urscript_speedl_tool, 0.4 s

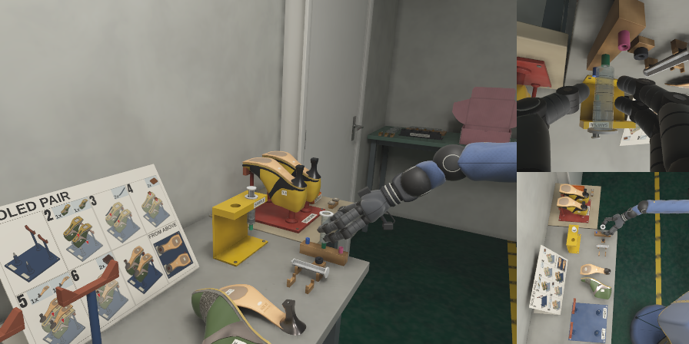R 203 439 958, -79 59 17, -23 -2 -97, 34, tips 0 -29 176, 15 28 178, -15 28 178. Base. Camera 1380, 1 28 96, 100 -2 0

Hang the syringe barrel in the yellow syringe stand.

speedl(in_tool([-0.031, 0.003, -0.017, 0.03, 0.62, -0.02]), a=5)
rq_move(197)
set_thumb([0.000, 0.000, 0.000])
set_index([0.000, 0.000, 0.000])
set_middle([0.000, 0.000, 0.000])
set_base([0.000, 0.000, 0.000])
